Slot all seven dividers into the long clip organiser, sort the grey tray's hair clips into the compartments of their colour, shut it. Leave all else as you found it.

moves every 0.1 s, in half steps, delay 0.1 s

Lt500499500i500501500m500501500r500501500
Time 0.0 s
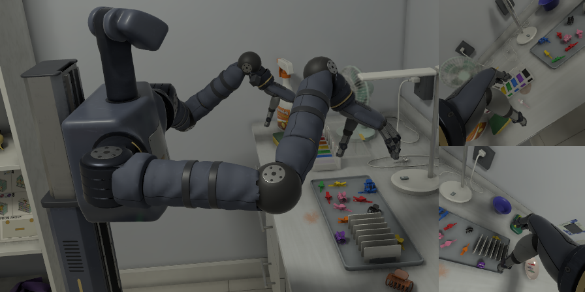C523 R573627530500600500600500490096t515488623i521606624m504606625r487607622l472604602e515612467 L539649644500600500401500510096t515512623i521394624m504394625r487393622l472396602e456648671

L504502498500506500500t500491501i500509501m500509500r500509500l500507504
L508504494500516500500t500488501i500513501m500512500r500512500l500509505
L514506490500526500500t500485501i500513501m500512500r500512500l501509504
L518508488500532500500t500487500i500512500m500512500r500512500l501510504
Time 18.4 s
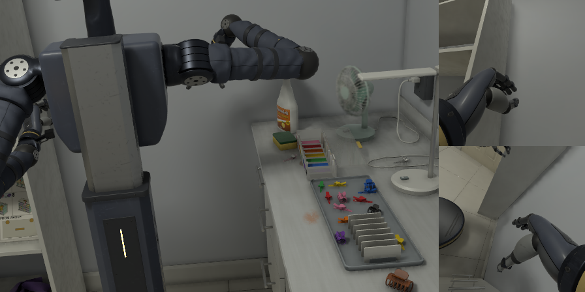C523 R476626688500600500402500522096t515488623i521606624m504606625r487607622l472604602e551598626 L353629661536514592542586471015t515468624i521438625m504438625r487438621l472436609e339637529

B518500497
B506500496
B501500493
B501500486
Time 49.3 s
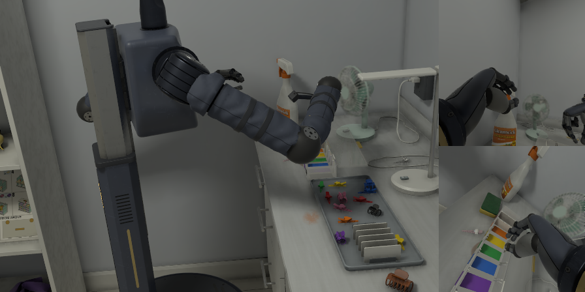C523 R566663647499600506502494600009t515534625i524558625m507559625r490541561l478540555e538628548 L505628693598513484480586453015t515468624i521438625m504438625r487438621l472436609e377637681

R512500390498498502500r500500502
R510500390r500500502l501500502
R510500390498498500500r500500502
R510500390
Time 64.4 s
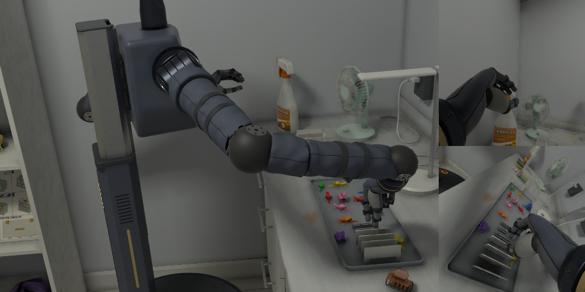C523 R577668524500600500497500600010t515534624i524559625m506559625r490540566l479539560e506602489 L505628693598513484480586453015t515468624i521438625m504438625r487438621l472436609e377637681

R500512500
R500524498
R500526498
R500520498
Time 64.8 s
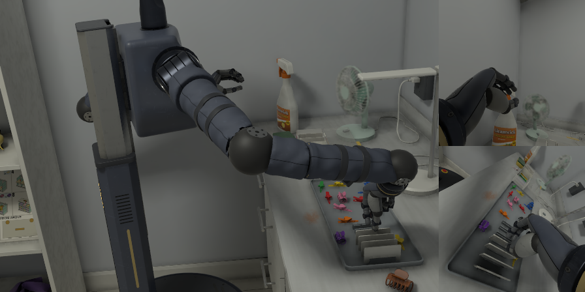C523 R577671523500600500497500600010t515534624i524559625m506559625r490540566l479539560e506603489 L505628693598513484480586453015t515468624i521438625m504438625r487438621l472436609e377637681

R500518500
R500514500
R500508500
hold
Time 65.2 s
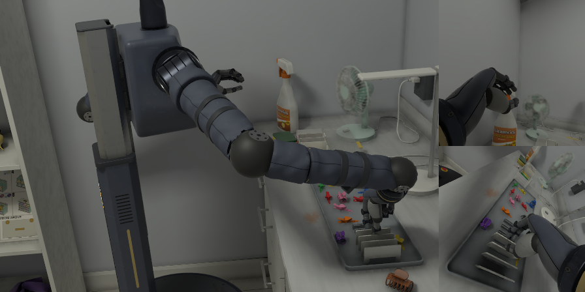C523 R577675523500600500497500600010t515534624i524559625m506559625r490540566l479539560e507605490 L505628693598513484480586453015t515468624i521438625m504438625r487438621l472436609e377637681

hold
hold
Rt500505500i499495500m500496500
hold
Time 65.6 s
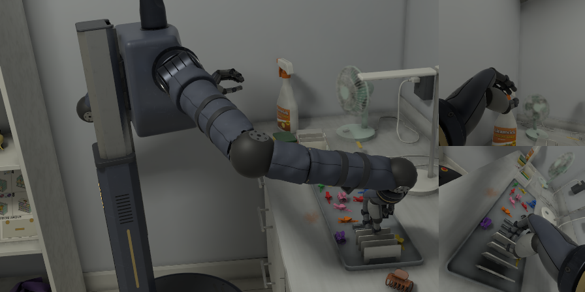C523 R577675523500600500497500600010t515534624i524559625m506559625r490540566l479539560e507605490 L505628693598513484480586453015t515468624i521438625m504438625r487438621l472436609e377637681

Rt500505500i500495500m500496500
Rt500505500i500495500m500496500
Rt500503500i500495500m500496500
Rt500503499i499498499m500500499
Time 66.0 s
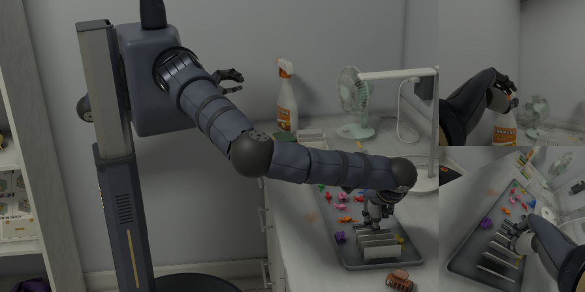C523 R577675523500600500497500600000t515539625i524554626m506554625r490540566l479539560e507605490 L505628693598513484480586453015t515468624i521438625m504438625r487438621l472436609e377637681

Rt501508497i499497498m500499499r500500499l500500499
Rt501513496i499496498m500497498r500500497l500500497
R500494500t501513496i499494498m500495498l501500497
R500480500i498493498r500500497
